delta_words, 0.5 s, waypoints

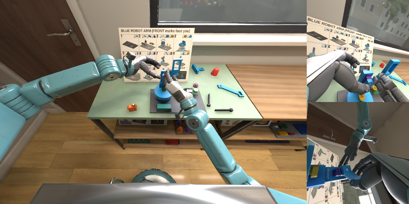R 79 297 371, -3 -2 100, -73 -68 -3, 21, tips 15 25 125, 25 61 126, 6 62 125. L 22 301 406, 87 50 -1, -1 -1 -100, 67, tips 15 -6 124, 24 -89 126, 7 -88 125. Base. Camera 1274, 0 80 59, 100 0 0

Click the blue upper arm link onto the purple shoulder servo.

R right 2 near 25 open 13t500494500i500509500m500508500 L left 34 up 28 near 8 tipaway 6 cw 9 tipleft 4 close 26t501482499i500514499m500514498 B500500500
